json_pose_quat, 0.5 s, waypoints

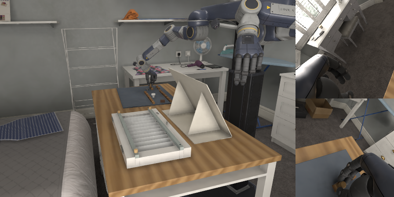R 145 -689 46, 0 0 -100, -95 -31 0, 10, tips 15 33 125, 24 58 126, 6 59 126, -10 40 66, -21 39 59. L 398 377 327, 0 0 -100, -70 -71 0, 21, tips 14 -29 124, 24 -65 126, 6 -65 125, -10 -40 66, -21 -39 60. Base. Camera 966 837 490, -44 -84 -31, -88 47 -2
{"right": {"position": [0.145, -0.689, 0.046], "rotation": [0.000, 0.809, -0.588, 0.000], "gripper": 0.010, "thumb": [0.015, 0.033, 0.125], "index": [0.024, 0.058, 0.126], "middle": [0.006, 0.059, 0.126], "ring": [-0.010, 0.040, 0.066], "little": [-0.021, 0.039, 0.059]}, "left": {"position": [0.398, 0.377, 0.327], "rotation": [0.000, -0.925, 0.381, 0.001], "gripper": 0.021, "thumb": [0.014, -0.029, 0.124], "index": [0.024, -0.065, 0.126], "middle": [0.006, -0.065, 0.125], "ring": [-0.010, -0.040, 0.066], "little": [-0.021, -0.039, 0.060]}, "base": [0.000, 0.000, 0.000]}

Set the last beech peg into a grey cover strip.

{"right": {"position": [0.145, -0.689, 0.048], "gripper": 0.000, "thumb": [0.016, 0.045, 0.122], "index": [0.023, 0.052, 0.124], "middle": [0.006, 0.053, 0.123], "ring": [-0.010, 0.040, 0.063], "little": [-0.021, 0.039, 0.056]}, "left": {"position": [0.399, 0.377, 0.327], "gripper": 0.022, "thumb": [0.015, -0.029, 0.124]}}
